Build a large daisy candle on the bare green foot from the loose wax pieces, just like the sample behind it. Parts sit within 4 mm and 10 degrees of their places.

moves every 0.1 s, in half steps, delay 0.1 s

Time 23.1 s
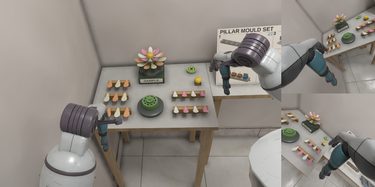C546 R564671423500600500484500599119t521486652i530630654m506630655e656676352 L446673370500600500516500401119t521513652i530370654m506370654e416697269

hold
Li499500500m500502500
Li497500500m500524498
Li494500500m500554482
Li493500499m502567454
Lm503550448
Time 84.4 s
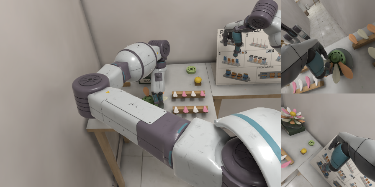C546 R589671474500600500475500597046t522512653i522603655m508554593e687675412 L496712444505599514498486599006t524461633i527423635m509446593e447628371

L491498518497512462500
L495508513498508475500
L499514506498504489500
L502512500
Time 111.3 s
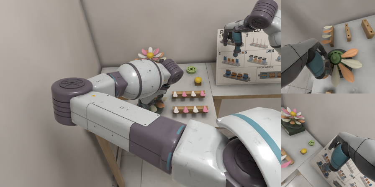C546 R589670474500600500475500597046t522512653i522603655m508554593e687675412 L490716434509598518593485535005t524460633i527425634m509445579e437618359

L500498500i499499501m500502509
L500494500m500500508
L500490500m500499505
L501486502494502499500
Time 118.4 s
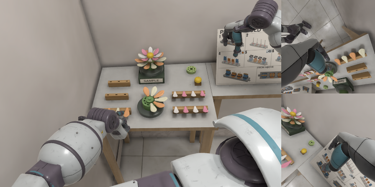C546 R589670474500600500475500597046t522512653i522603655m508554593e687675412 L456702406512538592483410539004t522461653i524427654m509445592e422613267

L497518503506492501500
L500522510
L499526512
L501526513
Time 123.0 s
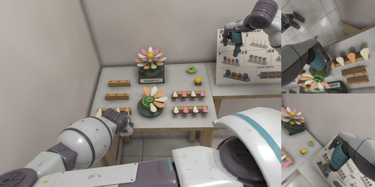C546 R589671474500600500475500597046t522512653i522603655m508554593e687675412 L457719422505534594482408534000t521452653i525431654m509445588e419620289

L506464499m500500496
L516450500498504500500
L537442501498512500500i501510496m500500496
L555446501498518500500
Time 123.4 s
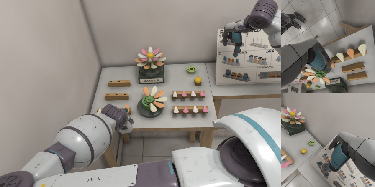C546 R589670474500600500475500597046t522512653i522603655m508554593e687675412 L459712422506534594482408535000t521452653i525431655m509445583e420618286

L567464502496528501500m500499497
L573486504496536501500
L563506505496532499500
L543518502496522499500
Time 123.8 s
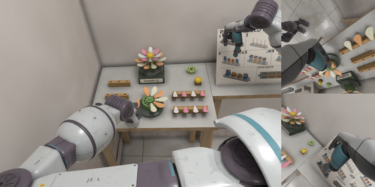C546 R589670474500600500475500597046t522512653i522603655m508554593e687675412 L473704422524537590490409540000t521452653i525431654m509444580e419618288

L523518499498514500500e499498520
L509512498
L502504500
hold
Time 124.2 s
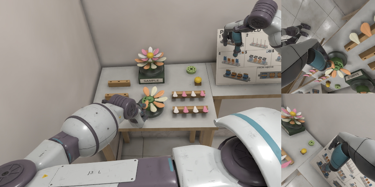C546 R589671474500600500475500597046t522512653i522603655m508554593e687675412 L480707422534538586495410542000t521452653i525431654m509444579e419618293

hold
hold
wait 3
L498504500500498502500
L498510500
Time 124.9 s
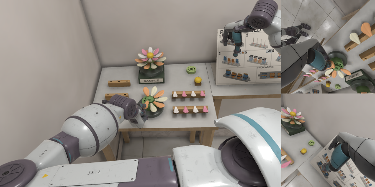C546 R589670474500600500475500597046t522512653i522603655m508554593e687675412 L480708422534538586495410542000t521452653i525431654m509444579e419618293

L500510500
L500508500500498500500
L500506500
L500506500
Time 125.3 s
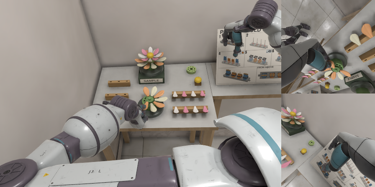C546 R589671474500600500475500597046t522512653i522603655m508554593e687675412 L480710422532539586495410542000t521452653i525431654m509444579e419618294

L500504502
hold
L501502502498500501500
L501502502496500501500
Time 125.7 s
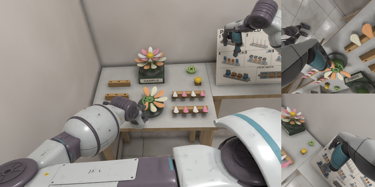C546 R589670474500600500475500597046t522512653i522603655m508554593e687675412 L480710422532539586495410543000t521452653i525431654m509444579e419619294

L501502502493500502500
L500502500491500504500
hold
hold
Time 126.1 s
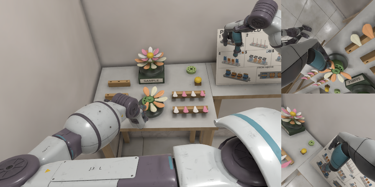C546 R589671474500600500475500597046t522512653i522603655m508554593e687675412 L480711422531544584496412547000t521452653i525431654m509444579e419619297

hold
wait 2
L500502500493500502500
L500502502489500503500
L501502504486500505500
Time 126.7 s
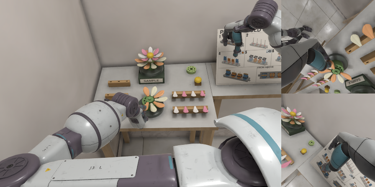C546 R589670474500600500475500597046t522512653i522603655m508554593e687675412 L480711423531547583497413550000t521452653i525431654m509444579e419619299

L501506502484500506500
L502506500484500506500
L502504500488500505500t501492498i501508498
L500502500493500502500t500497499i500503499
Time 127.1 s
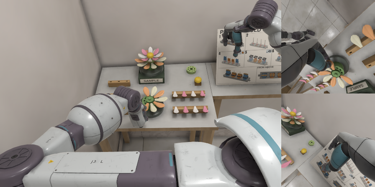C546 R589671474500600500475500597046t522512653i522603655m508554593e687675412 L480712423529556578501419559000t521452653i525431654m509444579e420619305

Lt500501500i500500499
Li500500499
Lt500501500i500499500
Lt501501500i500499500
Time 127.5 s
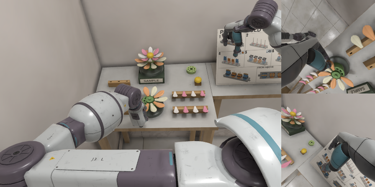C546 R589670474500600500475500597046t522512653i522603655m508554593e687675412 L480713423529558576501420560000t521454653i524430654m509444579e420619305

Lt501503500i500497500
Lt501506500i499494500m500501503
Lt500506500m500502505
Lt500504500i499497500m500501509
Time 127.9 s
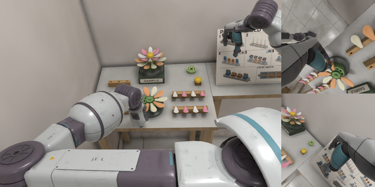C546 R589671474500600500475500597046t522512653i522603655m508554593e687675412 L480713423529558576501420560002t521458653i524425654m509445581e420619305

L500498500m500500508
L497496495
L493492486m500500503
L486486474502498500500m500500503
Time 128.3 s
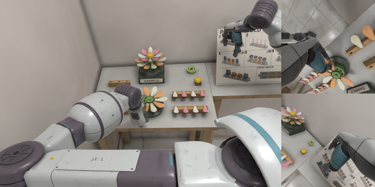C546 R589671474500600500475500597046t522512653i522603655m508554593e687675412 L480712422529558576501420560005t521460653i524424654m509445589e420619305

L476482465505494497500
L453480466514484493500m500500502
L429482470523474491500
L409490476529470493500
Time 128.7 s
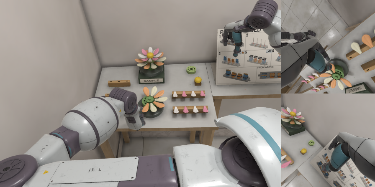C546 R589671474500600500475500597046t522512653i522603655m508554593e687675412 L474709416525554581496417556005t521460653i524424654m509446592e419617293

L396500481528472495500
L400512488519480498500
L413524495512486501500
L443538505508492500500
